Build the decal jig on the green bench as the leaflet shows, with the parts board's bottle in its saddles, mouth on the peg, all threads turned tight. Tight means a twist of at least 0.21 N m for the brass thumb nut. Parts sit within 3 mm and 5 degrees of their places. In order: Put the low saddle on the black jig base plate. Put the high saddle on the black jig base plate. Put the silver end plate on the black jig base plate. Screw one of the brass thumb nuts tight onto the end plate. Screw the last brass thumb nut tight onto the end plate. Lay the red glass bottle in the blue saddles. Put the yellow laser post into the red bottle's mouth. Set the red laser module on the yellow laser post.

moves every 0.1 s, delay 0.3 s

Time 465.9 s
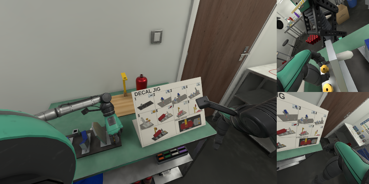C537 R564588310500600501550499587096t515488623i521606624m504606625r487607622l472604602e589592232 L461638335500600501442499582033t518476624i525428626m506428625r490460558l478459552e395567300 E530534

Lt499501500r500500502l500499503
Lr500500502l500500503
L500500499r500500502
Lr500500502
Lt500498500i500501500m500502500r500499502l500501502
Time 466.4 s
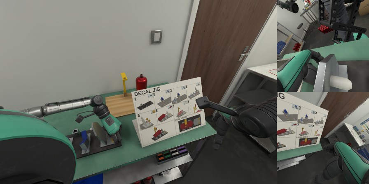C537 R564588310500600501550500587096t515488623i521606624m504606625r487607622l472604602e588592232 L461638335500600501425500566035t515478624i524428625m506428625r490460563l478460557e391560299 E530534

Lt500495500i500504500m500504500r500499502
Lm500504500
Lt500496500i500504500m500504500
Lt500496500i500504500m500499500
Li500499500m500499500
Lt500496500
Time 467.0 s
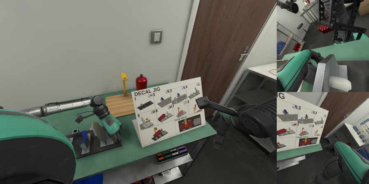C537 R564588310500600501550499587096t515488623i521606624m504606625r487607622l472604602e588592232 L461638335501600501425500566027t515474624i524431625m506432625r490460566l478461560e391560299 E530534

Lt500496499i499503499m500503499
Lt501487496i499508499m500507498r500500497l501499498
Lt502480493i499512497m500511496l501499497
L500500500500502500500t502477492i498513497m499512496r500500497
L500499500500512500500t502476490i498513496m499512495r500500497l501500497
L501499500500523500500t502475490i498514496m499513495
